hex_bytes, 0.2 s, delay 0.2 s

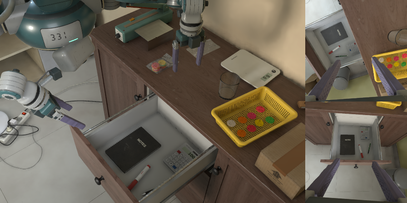R -234 727 606, 45 85 28, 57 -3 -82, 80. L 118 701 813, 0 100 -1, 92 0 39, 77. Camera 1757, 0 74 68, 100 0 0

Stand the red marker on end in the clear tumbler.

8008008008008008000007B26F1A0585373C99BA50
